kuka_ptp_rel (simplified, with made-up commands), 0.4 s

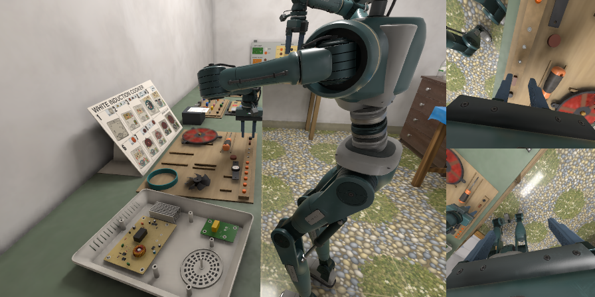R joints 133 51 -104 114 -58 98 -119, 361 -208 1185, 0 0 -100, 0 -100 0, 110. L joints 78 32 -101 109 -106 77 25, 385 94 860, 0 0 -100, 82 58 0, 34. Torso joints 426. Base. Camera -131 849 1275, 58 -66 -47, -75 -66 -1

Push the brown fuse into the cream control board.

L: PTP_REL {A1 -1.43, A2 -4.96, A3 -0.41, A4 -4.47, A5 -0.73, A6 -0.53, A7 -1.98}
